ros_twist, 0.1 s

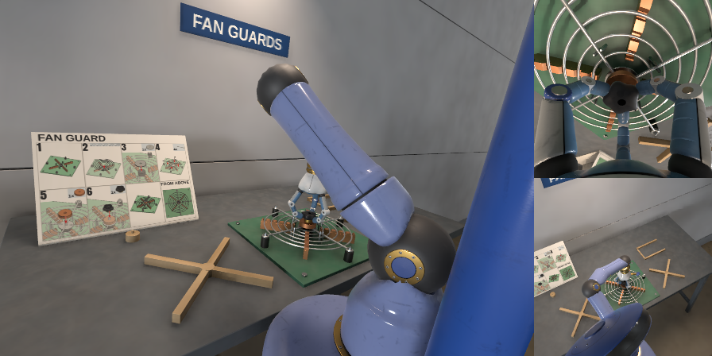R 459 -216 70, 0 1 -100, -50 87 1, 39, tips 0 -28 134, 25 13 135, -22 13 134. Base. Camera -96 388 395, 77 -59 -25, -58 -81 10

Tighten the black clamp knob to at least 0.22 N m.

twist: {linear: {x: 0.000, y: 0.000, z: 0.000}, angular: {x: 0.00, y: 0.00, z: 0.00}}
gripper: {position: 0.024}
thumb: {thumb_x: 0.000, thumb_y: -0.042, thumb_z: 0.023}
index: {index_x: 0.070, index_y: 0.037, index_z: 0.059}
middle: {middle_x: -0.028, middle_y: 0.059, middle_z: 0.037}
cmd_vel: {linear: {x: 0.000, y: 0.000}, angular: {z: 0.00}}
